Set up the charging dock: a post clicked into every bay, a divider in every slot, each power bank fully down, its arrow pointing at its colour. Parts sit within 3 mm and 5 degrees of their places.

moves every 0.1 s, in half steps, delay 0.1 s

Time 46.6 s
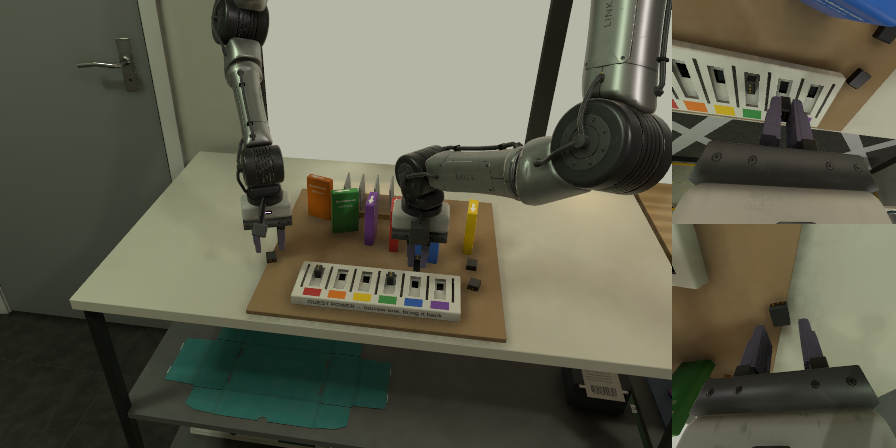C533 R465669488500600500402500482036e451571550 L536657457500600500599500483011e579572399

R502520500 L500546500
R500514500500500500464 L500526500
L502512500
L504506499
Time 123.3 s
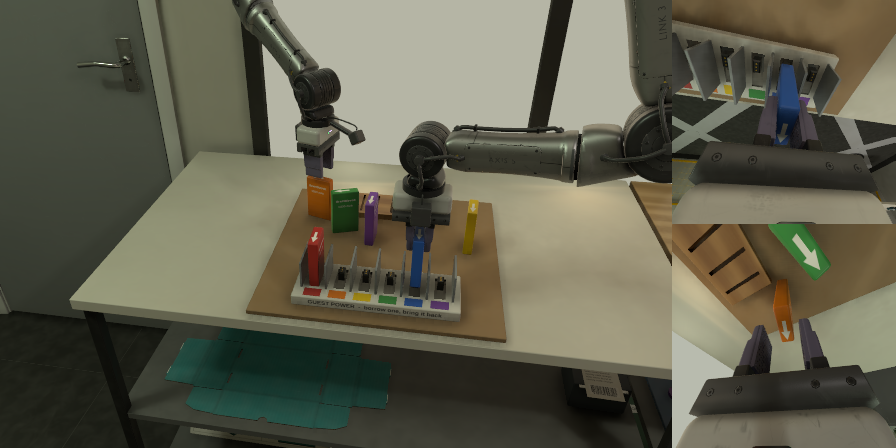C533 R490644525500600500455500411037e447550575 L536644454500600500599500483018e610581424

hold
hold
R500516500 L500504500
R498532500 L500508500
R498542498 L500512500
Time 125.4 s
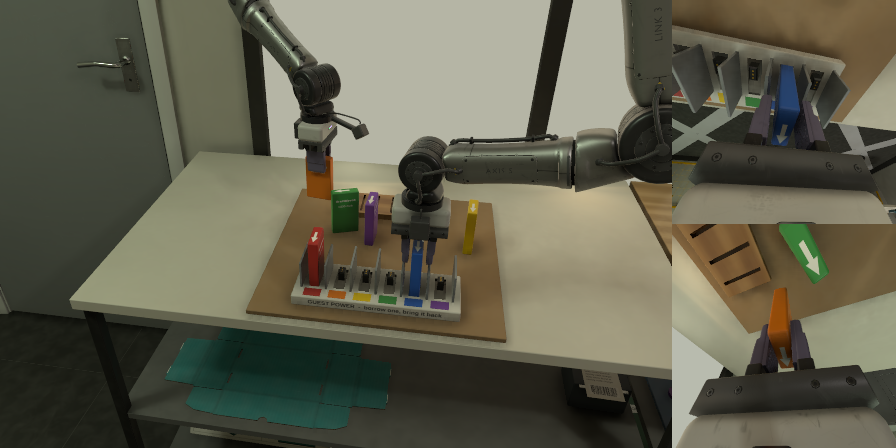C533 R490639523500600500472500404019e443549574 L536651454500600500599500483030e609582425

R514412429500432500500 L500472500500500500506
R516432411500432500500 L504454503
R518450400500434500500 L512444513
R522468390498434500500 L535454540500502500500e533496517
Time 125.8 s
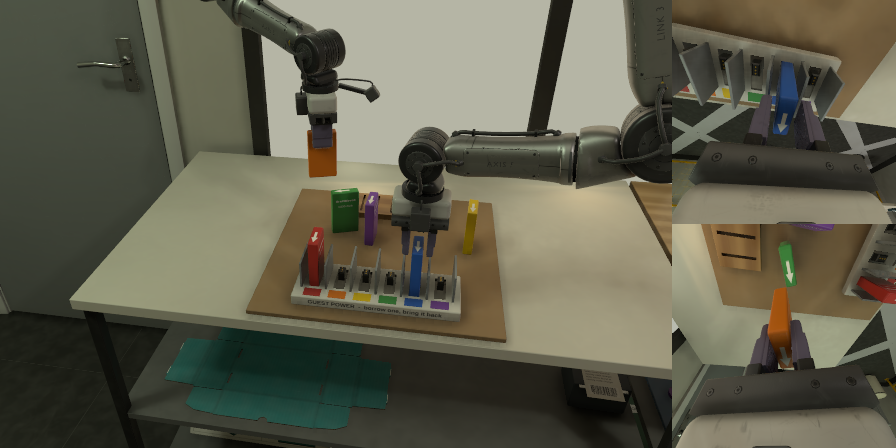C533 R493620510500600500519500402019e438552566 L536645455500600500599500483030e610581425

R523480388498434500500 L556470566500506500500e545496531
R523494388500434500500 L574484588500506498500
R521506388500432500500 L581494596500506500500
R521524388500432500500 L582502598500508500500
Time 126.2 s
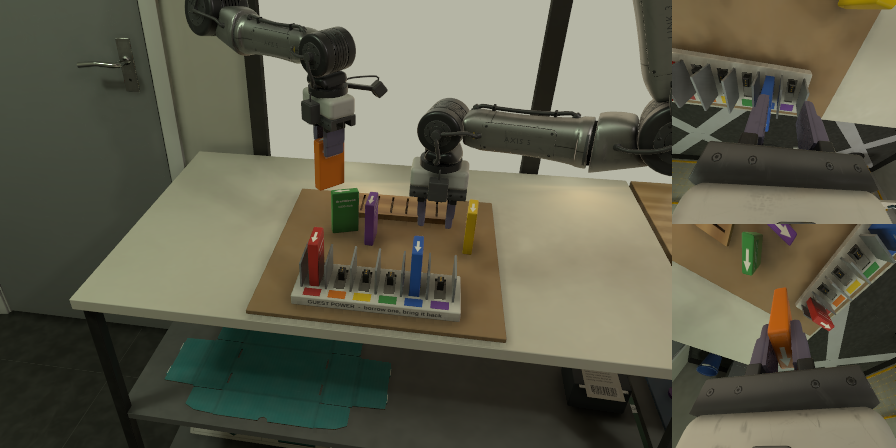C533 R497616487500600500561500421019e440566545 L546638466500600500598500480036e618580430

R519540398500434500500 L582508598500508500500
R515562413500434500500 L574514590500506500500
R512582433500438498500 L564520578500506500500
R508594459500452498500 L541526551
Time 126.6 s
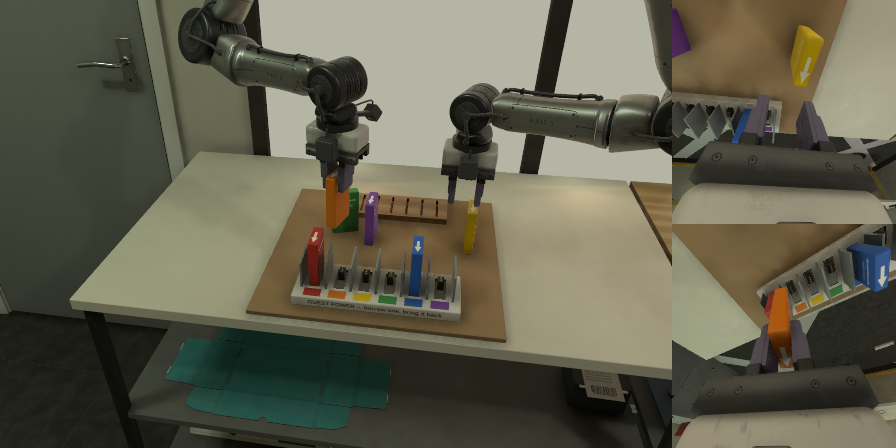C533 R501624466500600500591501459019e441573521 L562640486500600500597500475036e627578439

R504592480498468500500 L521526527
R501570496498484500500 L506516509
R498544502
R500520502 L500500500
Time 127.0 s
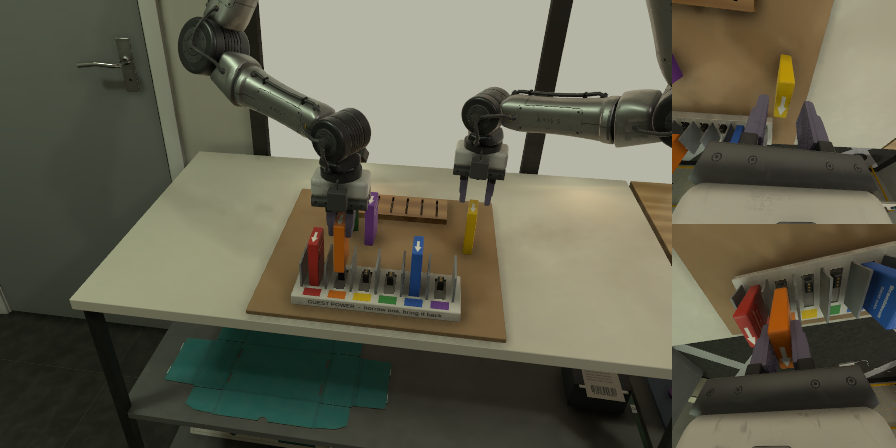C533 R502642460500600500599500483019e444574513 L568644493500600500596500474036e629577443

hold
hold
hold
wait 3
R498504498 L498516498
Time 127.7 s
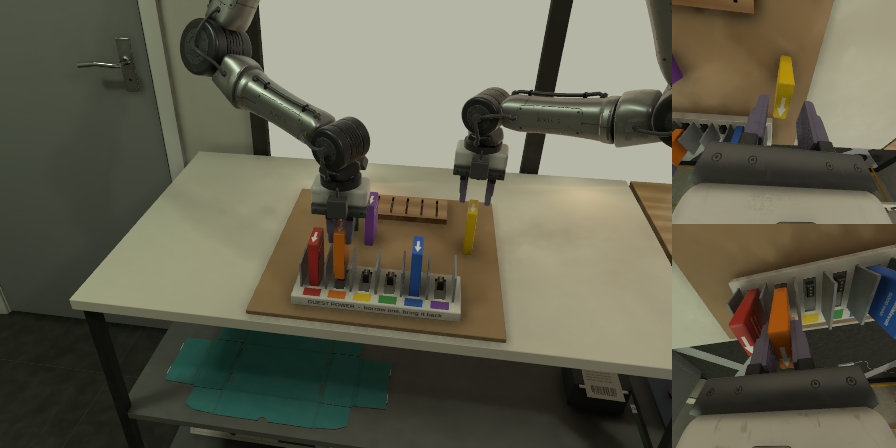C533 R502644460500600500599500483019e444575514 L568644493500600500596500474036e629577443

R498508498 L496534497500498500500
R498512498 L496544497
R498514500 L498542500
R500516500 L500532500
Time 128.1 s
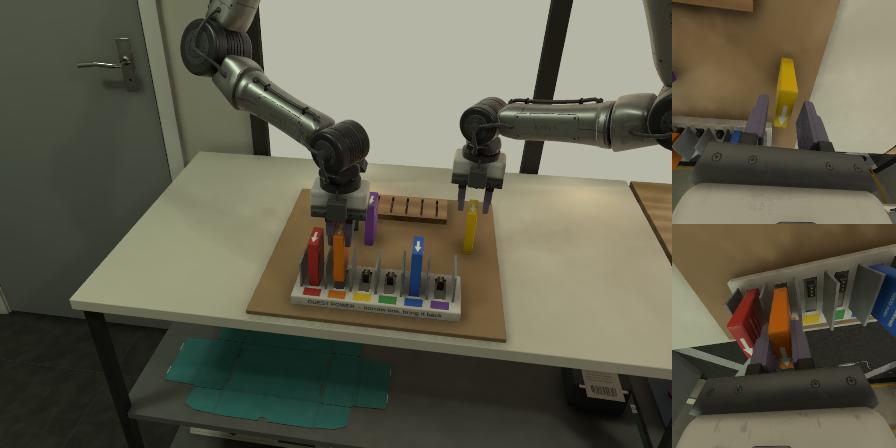C533 R502646460500600500599500483019e445575513 L568650493500600500597500474036e628578443

R500516500 L500520500500500500463
R500518500 L500510500
R500520500
R500518500
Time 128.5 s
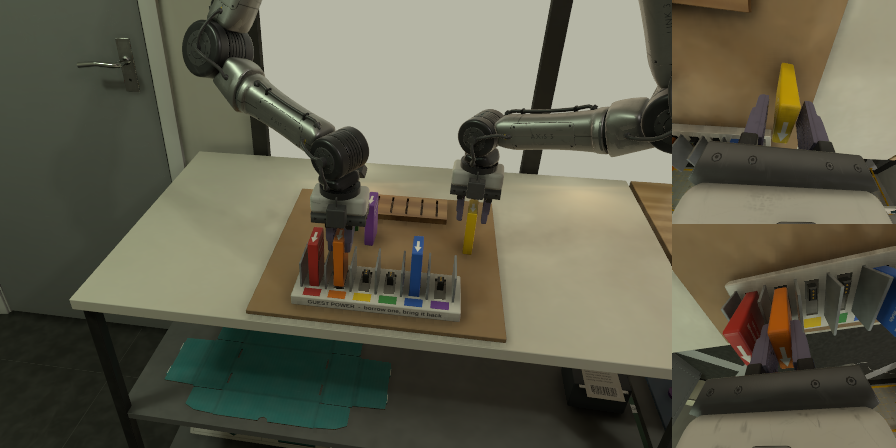C533 R501649460500600500599500483019e446575513 L568655493500600500597500474033e626579444

R500516500
R500512500
hold
hold
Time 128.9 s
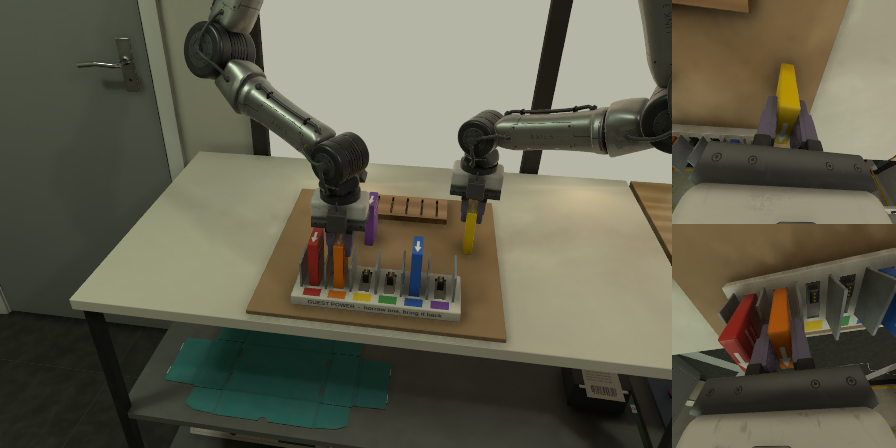C533 R502651460500600500599500483019e446576513 L568655493500600500597500474018e626579444

R500504500500500500512
R500502500
R500500500
hold
hold
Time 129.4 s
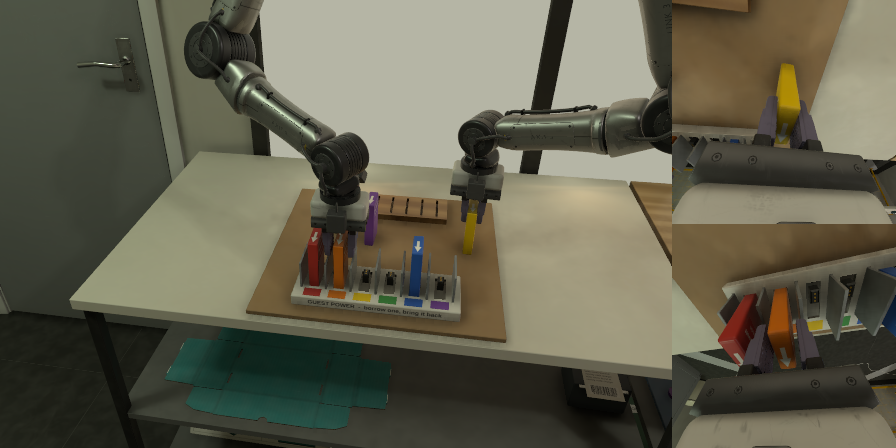C533 R502651460500600500599500483031e446576513 L568655493500600500597500474018e626579444

R500498500 L500498500
R500488500 L500484500
R500474500500500500506 L498466500
R499456504500502500500e489494512 L489436494500498500500
R500446512500506500500 L476412485
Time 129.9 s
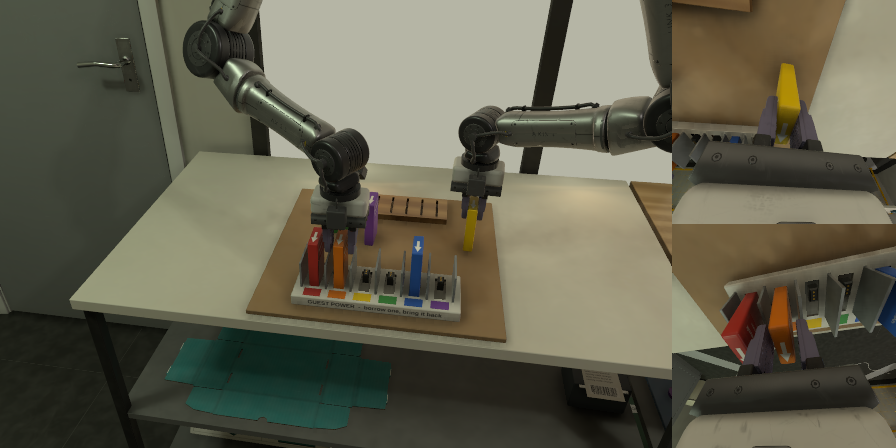C533 R502648460500600500599500483031e445575513 L568652493500600500597500474018e627578443

R501454537500524500500 L451402470500496500500
R503470564500544500500 L429408455500496500500
R504484591500560500500 L410424443500496500500
R504492601500570500500 L401440437500496500500
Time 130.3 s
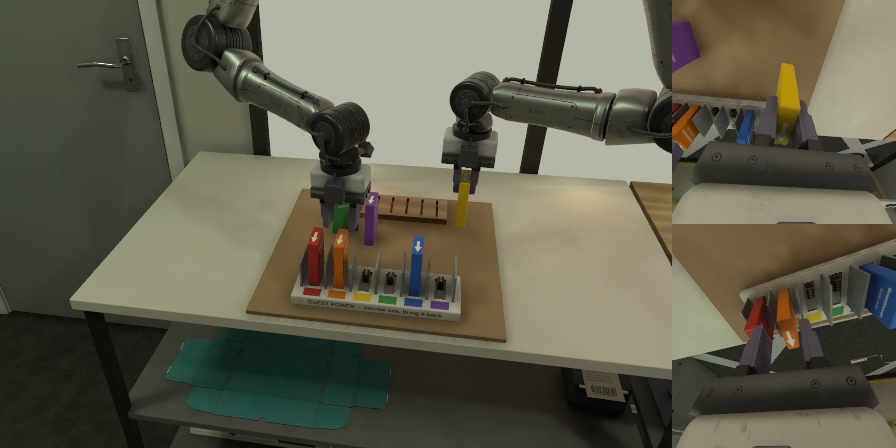C533 R502639467500600500595500467037e444574521 L559633487500600500597500477018e626579441

R504498603500572500500 L391454433
R504500603500572500500 L390462431500496500500
R504504603500572500500 L388478428498496500500
R504510601502572500500 L390496429498496500500
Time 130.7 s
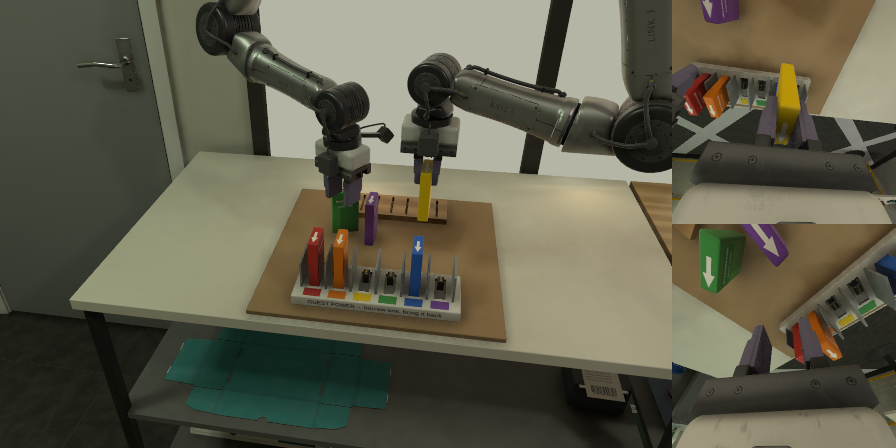C533 R503638487501600500567499426037e446571543 L537623474500600500598500479018e610584437

R506516591500566500500 L399530437500496500500
R505520576500556502500 L413562446500496502500
R504524552500536502500 L446588463500496502500
R503524527500516500500 L473596480
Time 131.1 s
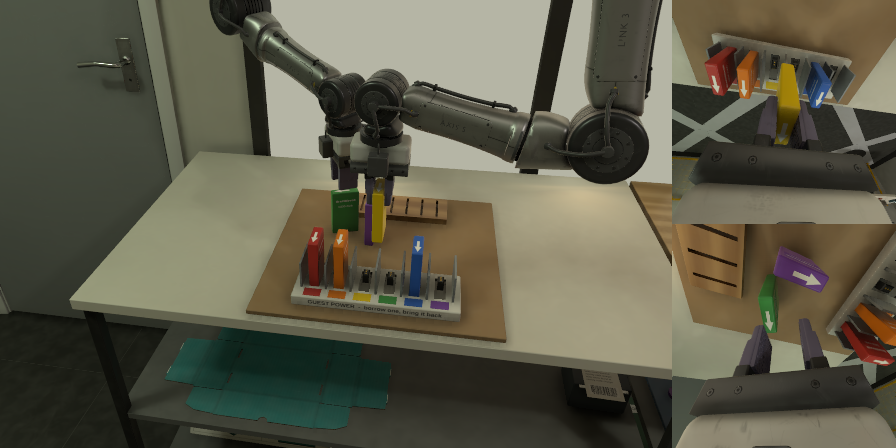C533 R504641506500600500526500404037e451565561 L517628461501600500598500482018e593586432

R500516508 L493580493
L500552500e500502512
R500500500500500500500 L502524500
R500500500
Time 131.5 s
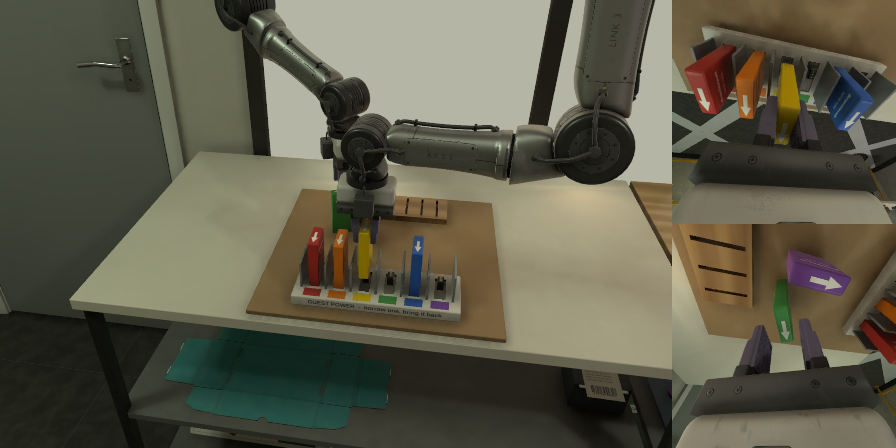C533 R504644510500600500519500402037e452564563 L513643458500600500599500483018e590586433

hold
hold
L502500502
hold
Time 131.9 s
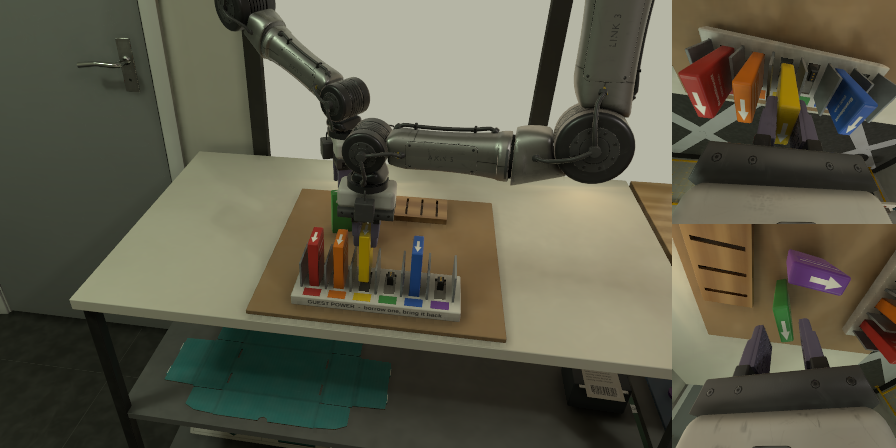C533 R504644510500600500519500402037e452564563 L513644458500600500599500483018e590586434

hold
hold
R498516500500502500500 L498502500
R498534500500504500500 L498508498
R498544498 L498512498
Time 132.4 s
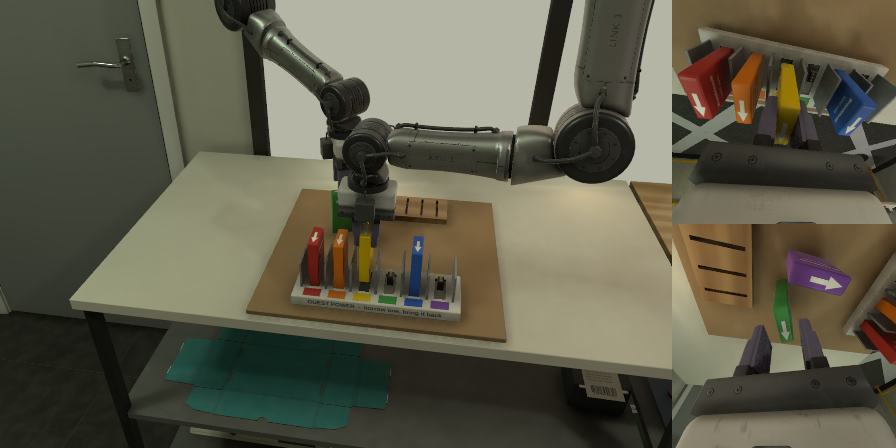C533 R504645510500600500519500402037e452564563 L513645458500600500599500483018e590586434

R500540498 L500514498
R500532500 L500516500
R502522502500500500463 L500516502
L500518500
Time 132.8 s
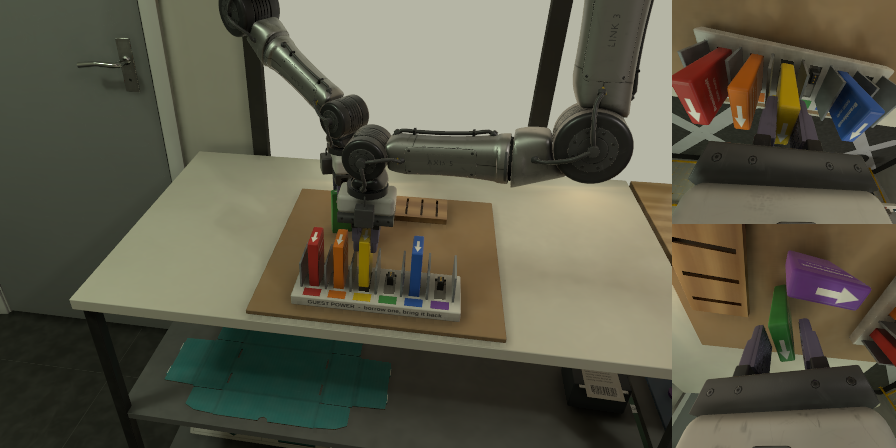C533 R504653510500600500518500402037e454567561 L513648458500600500599500483018e590586434

R500504500 L502520500
L502520500
L502518500
hold
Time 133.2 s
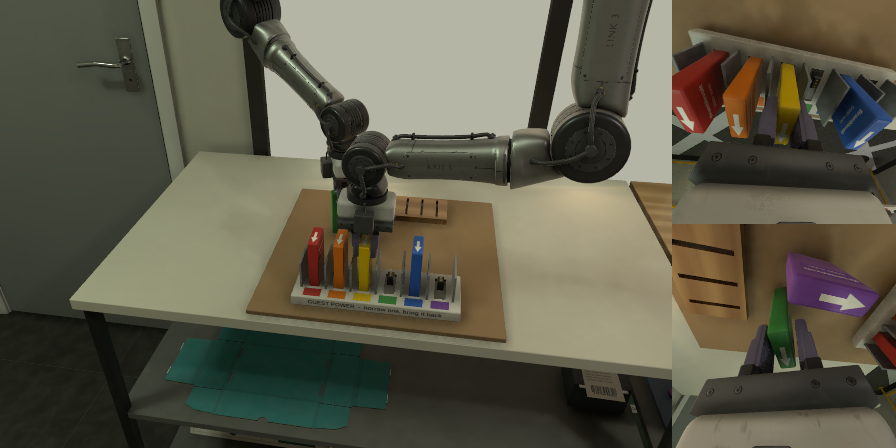C533 R504655510500600500518500402024e455567561 L513650458500600500599500483018e589586434

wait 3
L500506500500500500513
R500496502 L500502500
R500486502 L500500500
R500470500500498500500
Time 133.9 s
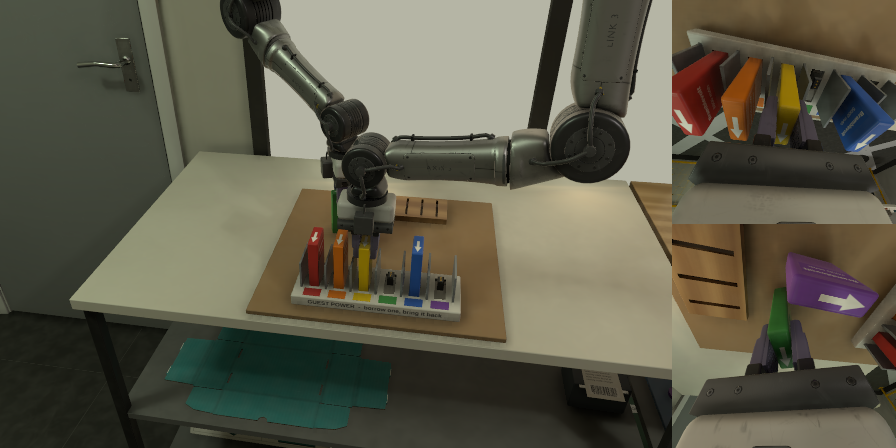C533 R504655510500600500518500402019e455567561 L513651458500600500599500483021e589586434

R501444496500490500500
R504418493500478500500 L500498500
R506400481500466500500 L500486500
R513394466500456500500 L500470498
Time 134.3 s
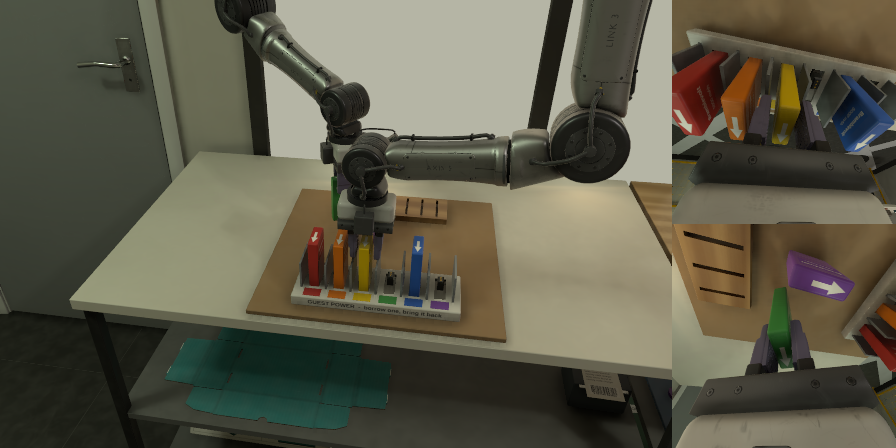C533 R504644509500600500525500403019e451564562 L513651458500600500599500483031e589586434

R521400445500450500500 L507452493
R529410426500448500500 L519442486
R537434409500450500500 L549450467
R541456396500450500500 L581466445
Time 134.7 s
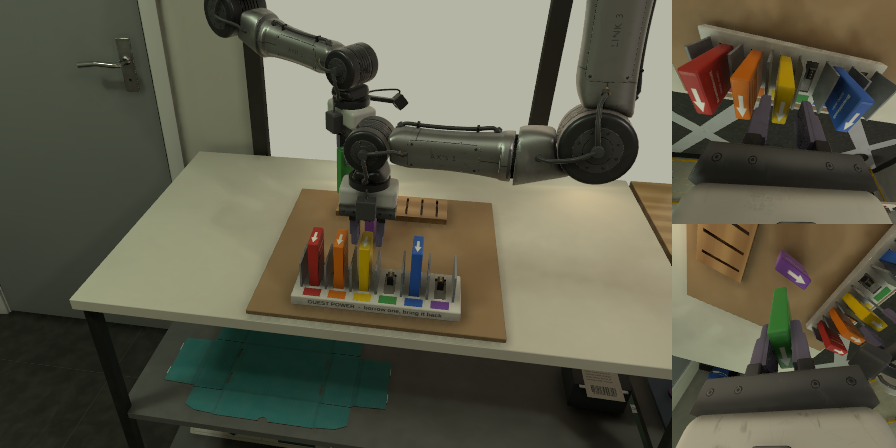C533 R508623499500600500555500417019e448567554 L514642457499600500599501483031e592586432

R545478389500450500500e538558383 L604480429
R545494387500450500500e539548379 L612488423
R543514390500450500500 L612492423
R540534394500450500500 L611494425
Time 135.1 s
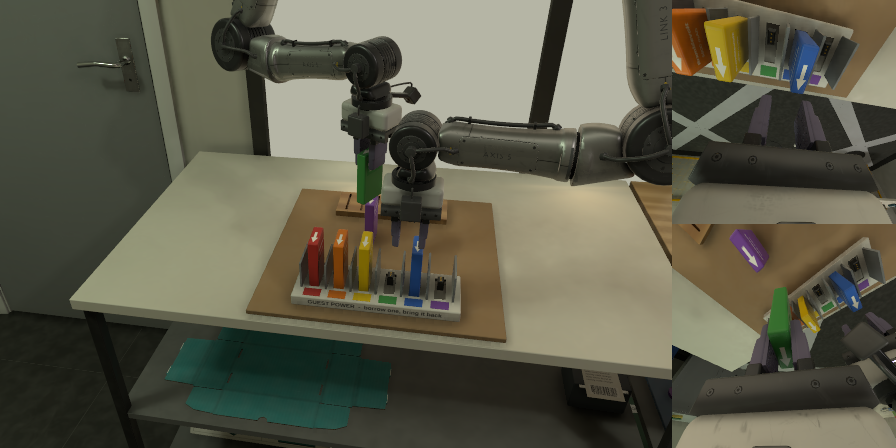C533 R516618477500600500581500441019e455579531 L533636444500600500599500483031e611580421

R535560409500452500500 L604494427e599438457
R528582430500454500500 L594494437
R516594460500464498500 L568496455
R504590482500476498500 L540500471
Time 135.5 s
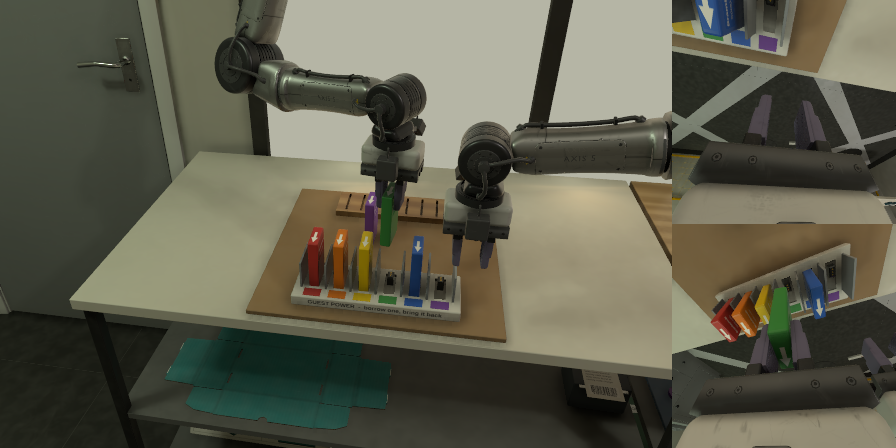C533 R524629459499600500596501473019e460582510 L555635429500600500599500483031e632567412

R498568498 L517500487
R498544502498498500500
R502520502
hold
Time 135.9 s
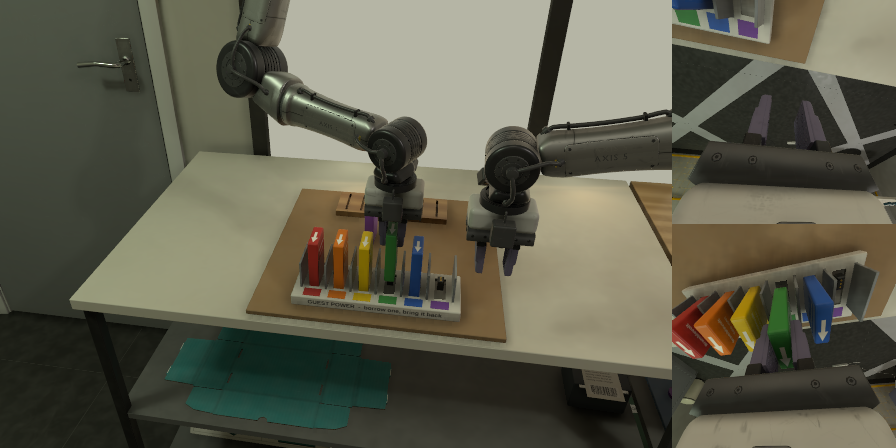C533 R524644456500600500599500483019e462582506 L560635425500600500599500483031e636563409

hold
hold
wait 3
R498504498
R498508498
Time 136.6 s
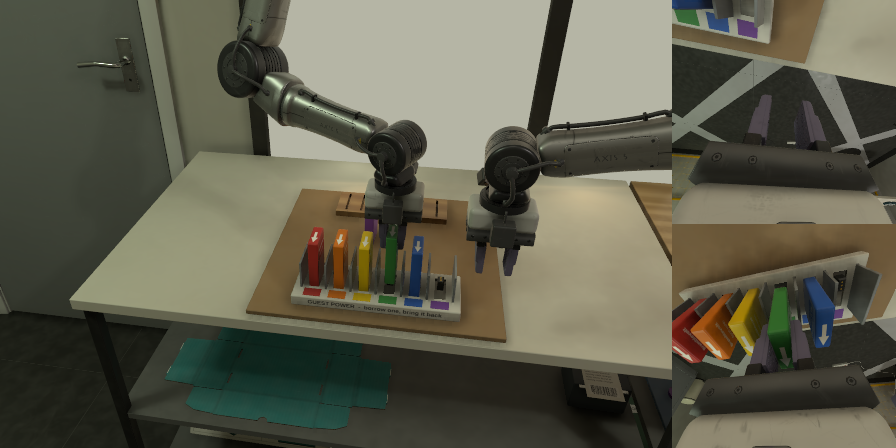C533 R524644456500600500599500483019e462582507 L560635425500600500599500483031e636563409

R498512498
R500514500
R500516500
R500516500
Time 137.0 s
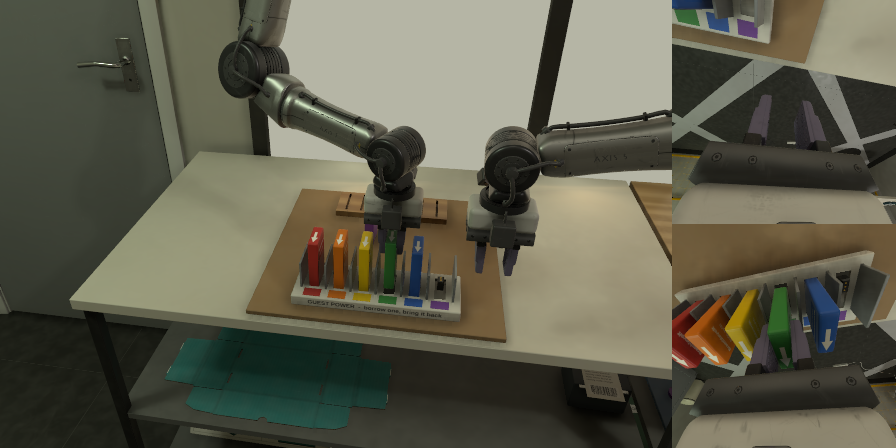C533 R524647456500600500599500483019e462582506 L560635425500600500599500483031e636563409

R500518500
R500520500
R500520502
R500518502
